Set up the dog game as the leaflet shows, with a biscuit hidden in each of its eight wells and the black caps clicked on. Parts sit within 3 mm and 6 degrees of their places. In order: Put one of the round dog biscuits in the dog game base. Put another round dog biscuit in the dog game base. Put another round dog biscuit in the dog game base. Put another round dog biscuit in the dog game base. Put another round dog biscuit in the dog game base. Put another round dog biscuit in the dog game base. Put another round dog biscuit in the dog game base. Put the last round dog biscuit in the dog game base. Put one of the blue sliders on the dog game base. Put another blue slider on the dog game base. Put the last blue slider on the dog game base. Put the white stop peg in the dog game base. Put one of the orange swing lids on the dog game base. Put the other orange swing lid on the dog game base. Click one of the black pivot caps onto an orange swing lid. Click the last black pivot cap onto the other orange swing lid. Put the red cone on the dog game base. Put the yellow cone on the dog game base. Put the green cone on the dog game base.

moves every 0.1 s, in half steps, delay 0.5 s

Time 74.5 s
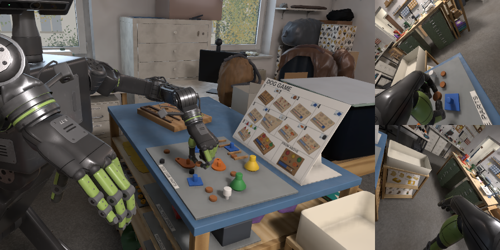C521 R470566341500600500597500475096t515488623i521606624m504606625r487607622l472604602e398562307 L514614465500600500434500575009t517471606i518437607m507457569r490459561l478459555e465573554

L482500604502480499500
L480500603500480500500e423422514
L478498603500480500500
L475498602500480500500
L472500603501480502500
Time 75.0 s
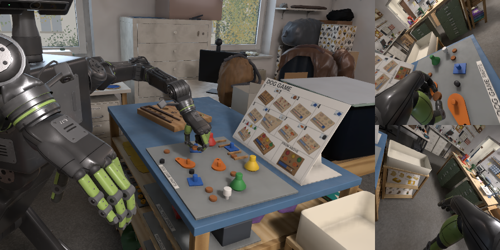C521 R470566341500600500597500475096t515488623i521606624m504606625r487607622l472604602e398563307 L511614494500600500421500561009t517471606i518437607m507457569r490459561l478459555e443552568

L471500601501480502500
L470498599500480500500
L469498600500480500500
L466498599500480500500
L464498597500480500500
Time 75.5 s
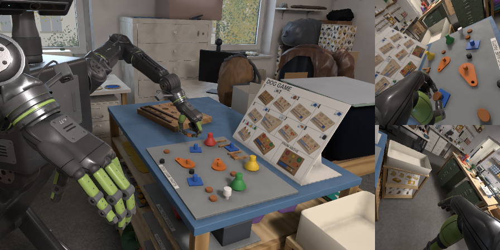C521 R469566342500600500597500475096t515488623i521606624m504606625r487607622l472604602e398563307 L505614523500600500410500544009t517471606i518437607m507457569r490459561l478459555e423532569

L462498598503480501500
L459500597503480501500
L459500595500480500500
L457498595500480500500t501499499i500503499m500500499
L454498594501480502500
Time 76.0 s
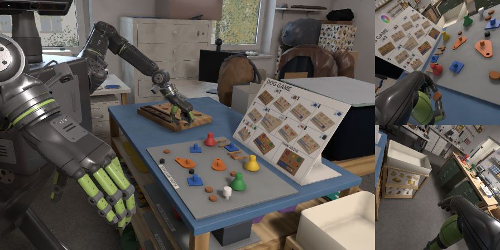C521 R469566342500600500597500475096t515488623i521606624m504606625r487607622l472604602e398563307 L496614551500600500403500526009t517471606i518437607m507457569r490459561l478459555e408527567

L452498593501480502500
L451498591502480499500
L450498589502480499500
L450498583501480502500
L454502573501482502500
